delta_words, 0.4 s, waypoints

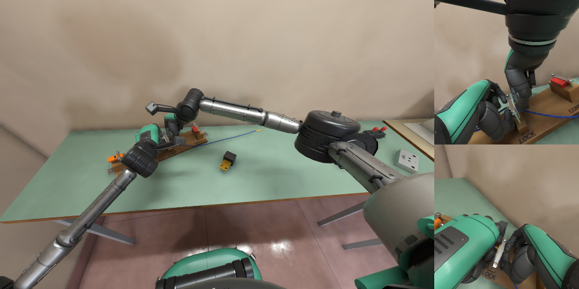R -170 420 389, -22 95 -23, -52 9 85, 0, tips 18 37 106, 19 51 108, 7 44 66, -10 42 59, -21 40 53. L -196 415 377, 4 87 48, 41 43 -80, 6, tips 17 -32 106, 18 -62 108, 7 -44 73, -10 -40 65, -22 -39 59. Base. Head -11 40. Camera 460, 2 76 65, 100 -3 0

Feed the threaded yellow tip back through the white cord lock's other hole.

R right 10 up 2 away 6 tipaway 1 open 1t500501500i500498498m500500501r500500500l500500501 L left 2 up 14 near 6 open 1t501500500i500501500m500501501r500500499l500500500 B500500500 E501500
